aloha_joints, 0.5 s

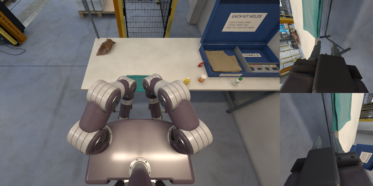R joints -27 66 50 93 22 -79 -77, 386 -113 821, 78 -1 -62, 62 0 78, 37. L joints -28 60 61 84 23 -75 -78, 392 104 821, 79 -1 -61, -61 0 -79, 37. Torso joints 826. Base. Head 0 62. Camera 6 0 1683, 47 0 -88, 0 -100 0
[-0.495, 1.048, 1.056, 1.469, 0.394, -1.310, -1.364, 0.39, -0.471, 1.151, 0.880, 1.625, 0.377, -1.372, -1.342, 0.40, 0.826, 0.000, 0.000, 0.000, -0.001, 1.084]

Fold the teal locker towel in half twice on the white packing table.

[-0.505, 1.246, 1.057, 1.238, 0.462, -1.568, -1.385, 0.36, -0.469, 1.330, 0.887, 1.401, 0.440, -1.628, -1.361, 0.33, 0.826, 0.000, 0.000, 0.000, -0.002, 1.084]
